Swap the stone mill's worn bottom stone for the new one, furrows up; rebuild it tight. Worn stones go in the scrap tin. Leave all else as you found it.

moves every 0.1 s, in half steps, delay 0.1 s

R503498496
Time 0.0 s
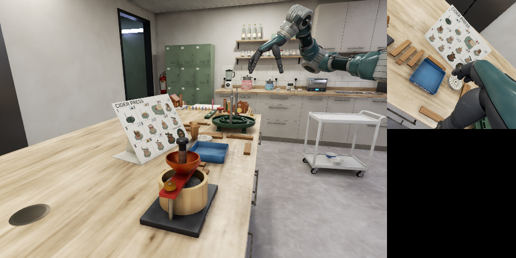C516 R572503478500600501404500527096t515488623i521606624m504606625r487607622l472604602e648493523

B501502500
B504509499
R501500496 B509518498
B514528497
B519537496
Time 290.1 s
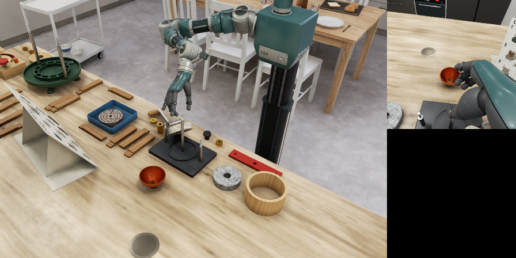C540 R496697520530585458424495435060t501529625i523619618m505590627r488588624l467615595e476670635

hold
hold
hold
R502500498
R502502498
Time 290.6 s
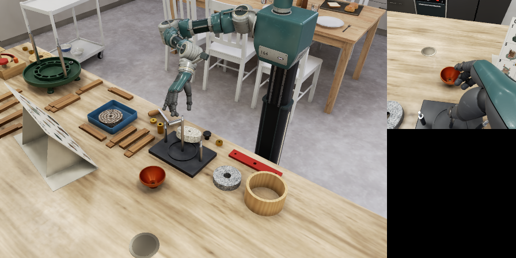C540 R496697520530586458424495435060t501529625i523619618m505590627r488588624l467615595e476671636

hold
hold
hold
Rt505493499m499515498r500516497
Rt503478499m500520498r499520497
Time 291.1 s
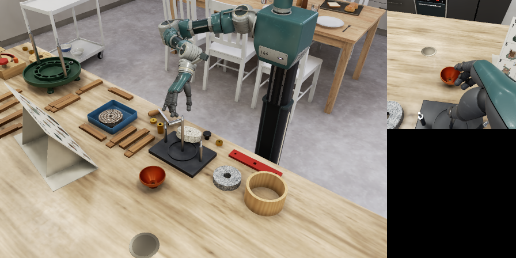C540 R496698520530586458424495435060t501529625i523619618m504590627r488589624l467615595e476671635

Rt498464498m500520497r499520496
Rt495463495m500517496r499517495
Rt495468492m500514497r499512495
Rt497479491m500509498
hold
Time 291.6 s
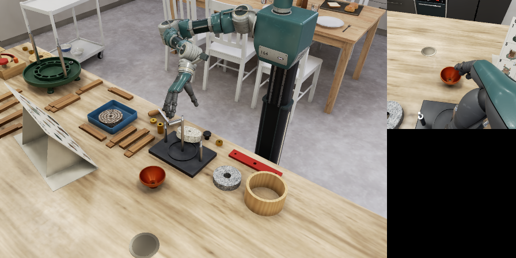C540 R496698520530586458424495435096t499484619i523619618m504620623r486618617l467615595e476671635

Rr500501500
hold
hold
R509500519498498502500
R515504540497496504500
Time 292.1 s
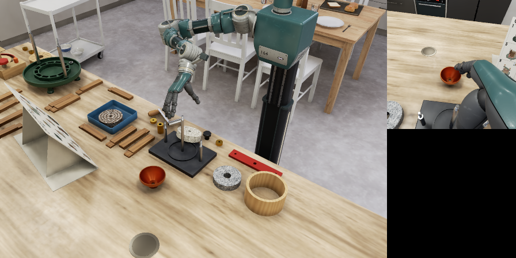C540 R496697520530585458424495435096t498475614i523619618m504621623r486619617l467615595e476671635

R523514570491496509500
R529528587487494512500
R530550591486490516500
R528570579484488516500
R522586558482488514500
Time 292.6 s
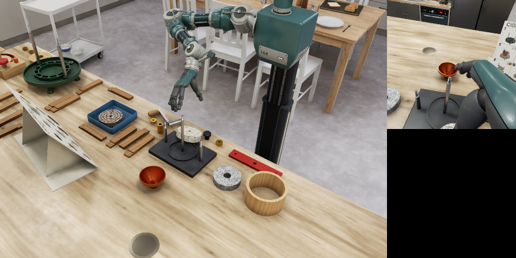C540 R501705539524584452430481432096t498475614i523619618m504621622r486619617l467615595e481666655

R517594540482488514500
R512598529484490514500
R509598523483490512500
R508580517487492508500
R507556511493494505500e510524503
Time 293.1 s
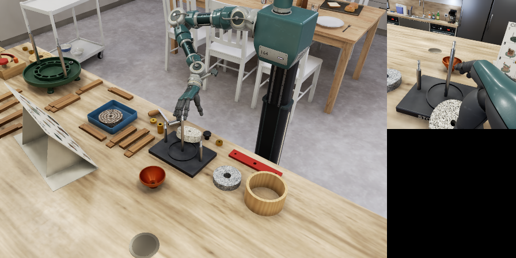C540 R504730548520579442440463429096t498475614i523619618m504621622r486619617l467615595e487669666

R505528505e504512499
R504510501498500502500e500502500
R504500499
hold
hold
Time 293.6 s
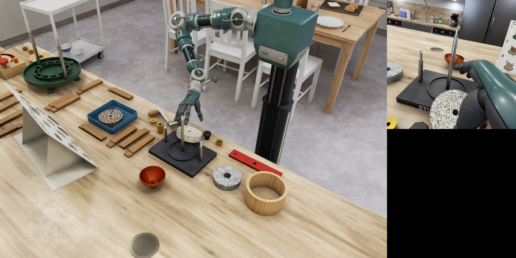C540 R505735549520578440441461429096t498475614i523619618m504621622r486619617l467615595e488673666

hold
R502498498
R500496498
hold
R502498500
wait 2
R502516502
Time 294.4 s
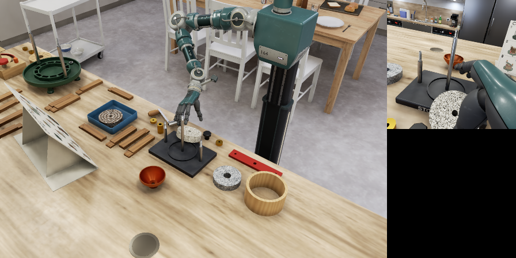C540 R504735549520578440441461429096t498475614i523619618m504621622r486619617l467615595e488673666

R498534502
R496548497
R493548491
R495540491
R497530492
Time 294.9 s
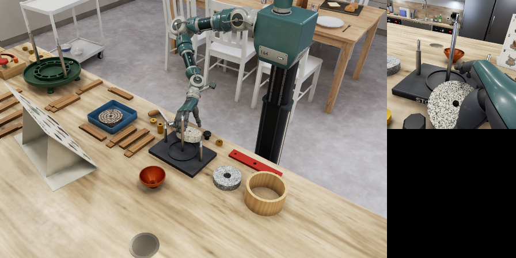C540 R503745548520578440441461429096t498475614i523619618m504621622r486619617l467615595e490679665

hold
R502504498
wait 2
Rm500485503r501486505
Rt501510505m500480505r501481507
Rt503520508m500481504r501481506
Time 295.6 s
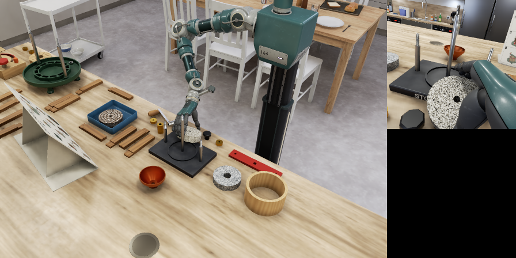C540 R502748547520578441441461429096t498475614i523619618m504614624r487612620l467615595e490682664

Rt504522508m500487501r500499500
Rt505530507m500501499
Rt503538506m500490499r500493500
Rm500485500r500485502
Rt500530504m500480501r501481503
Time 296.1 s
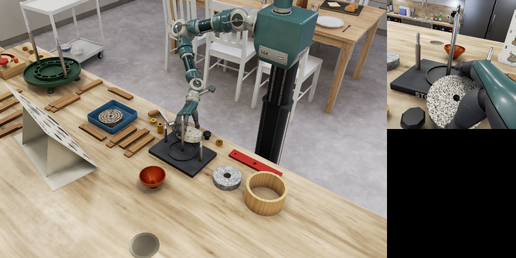C540 R503748548520578441441461429096t502493622i523619618m504609625r486608621l467615595e490682664

Rt499530503
Rt498531503r502483503
Rt497532503m501482501r502484503
hold
R502496500
R504482503
R509464505
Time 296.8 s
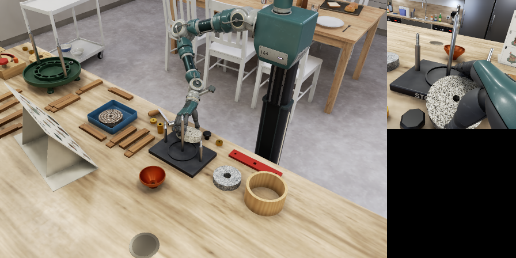C540 R502748547520578441441461429096t502491622i523619618m503608625r487607621l467615595e490682664

R514436498502500500500
R517412490506500497500
R518400482509500495500
R518400480511500494500
R518404480513498492500
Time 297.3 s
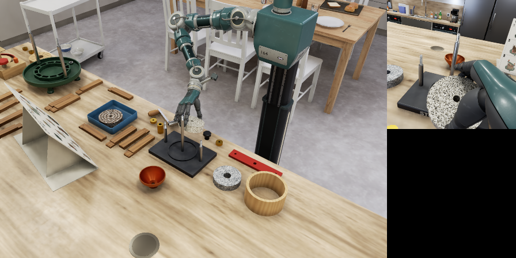C540 R505730545522580444440466428096t501491622i523619618m503607625r486607621l467615595e487673664

R519404477513498492500
R526410466513500492500e478480467
R536420455513500492500e474502443
R545438442513498490500e471522419
R552456431513498490500e475534398
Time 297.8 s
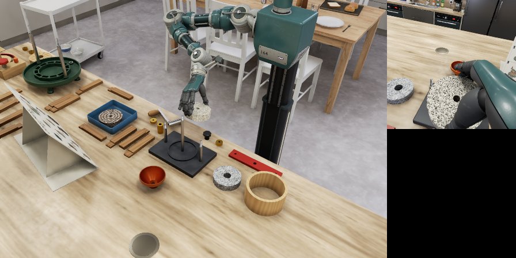C540 R511708537528584453438479425096t501491621i523619618m503608625r486607621l467615595e481668656

R555474424511498493500e481540384
R556486422511500493500e490540378
R553508427509500493500e500540389
R546518436507500495500e508534408
R531532460505500495500e511528446
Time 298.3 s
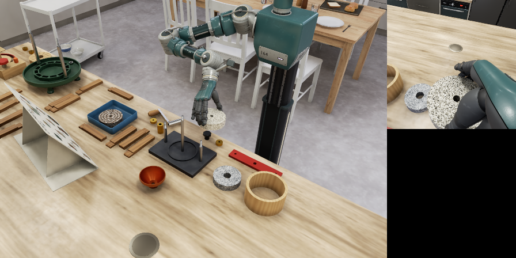C540 R525706518535585462437491423096t501491621i523619618m503608625r487607621l467615595e478678627

R516532482504500498500e509520479
R506522497e504510498
Re502502500
hold
hold
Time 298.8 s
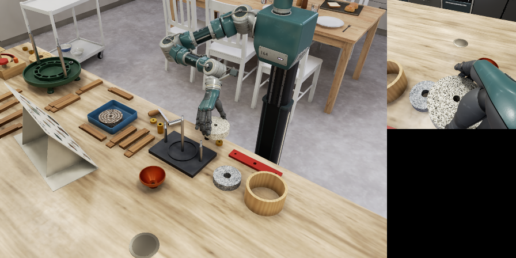C540 R528712514537585464437495423096t500491621i523619618m503608625r487607621l467615595e479683620

hold
B500504500
B500512500
B500522500
B500531500
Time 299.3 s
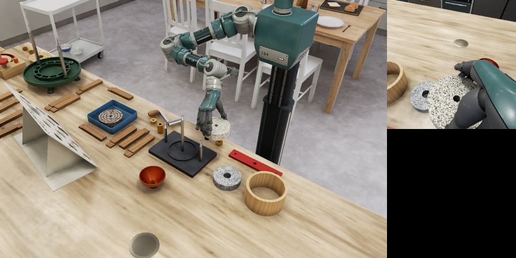C540 R529712513537585464437495423096t500491621i523619618m503608625r487607621l467615595e481683619

B500540500
B499548499
B499555499
B499560499
B500565499
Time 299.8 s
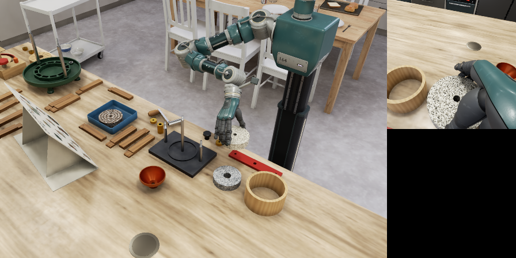C540 R548712498537585464437495423096t500491621i523619618m503608625r487607621l467615595e498683606

B500569499
B499572499
B499573499
B499574499
B500574499
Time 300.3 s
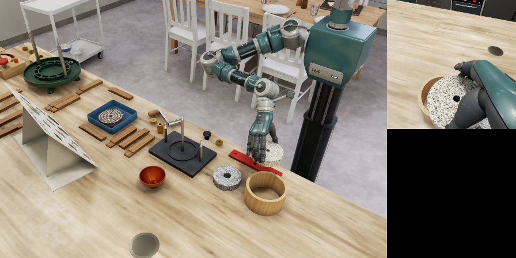C540 R579712474537585464437494423096t500491621i523619618m503608625r487607621l467615595e531683581

B499573499
B500569499
B500565499
B500560499
B499555499
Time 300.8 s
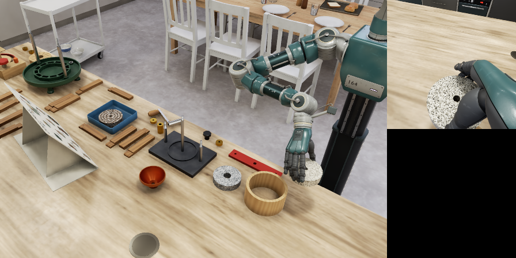C540 R604712455537586463436495423096t500491621i523619618m503608625r487607621l467615595e554683564

B499548499
B500540499
B500531499
B500522500
B499513500
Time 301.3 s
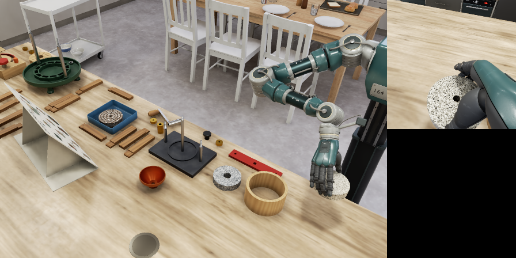C540 R620712442537586463436495423096t500491621i523619618m503608625r487607621l467615595e572683550

hold
hold
hold
hold
hold
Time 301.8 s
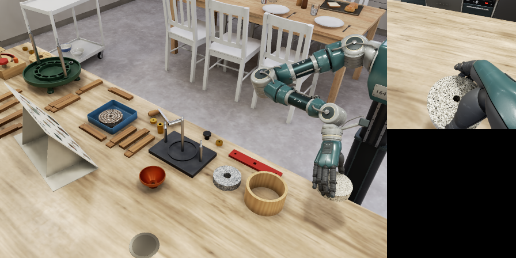C540 R621712442537585463436495423096t500491621i523619618m503608625r487607621l467615595e575683548

hold
hold
hold
hold
R502508498510492513500
R501522494517484526500
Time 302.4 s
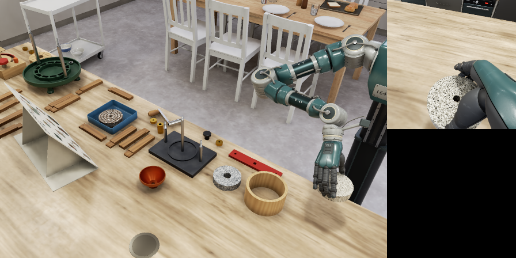C540 R622712441537585463436495423096t500491621i523619618m503608625r487607621l467615595e575683548

R503528490523478535500
R503530490526476541500
R503526492524474545500
R503526494522474546500e505482443
R505524495520474546500e505482445
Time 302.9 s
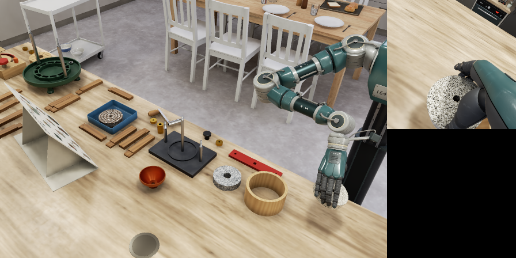C540 R621720439514598485453493412096t500491621i523619618m503608625r487607621l467615595e575681535

R505524495518474546500e509484446
R505524495516474548500e511490448
R505524495514476549500e514492450
R507526495512476549500e516494454
R505526495508474549500e517496457
